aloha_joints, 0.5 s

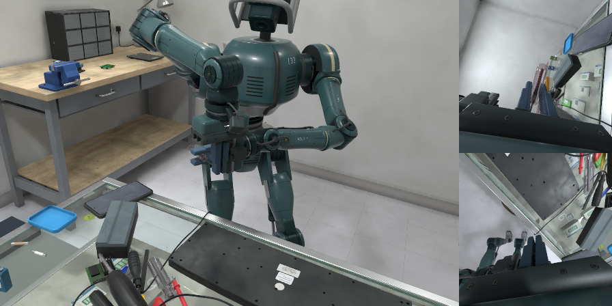R joints -50 143 43 76 -54 81 8, 533 -302 159, -1 0 -100, 27 -96 -1, 4. L joints 63 -10 -76 73 34 -9 115, 457 -333 151, 28 -96 0, 0 0 -100, 16. Torso joints 375. Camera 1189 -513 530, -85 30 -44, 31 95 6
[1.096, -0.179, -1.333, 1.280, 0.589, -0.165, 2.005, 0.14, -0.868, 2.493, 0.752, 1.335, -0.951, 1.412, 0.133, 0.03, 0.375]

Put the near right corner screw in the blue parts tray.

[1.096, -0.179, -1.332, 1.281, 0.589, -0.165, 2.005, 0.00, -0.919, 2.475, 0.729, 1.140, -0.947, 1.462, -0.052, 0.06, 0.375]
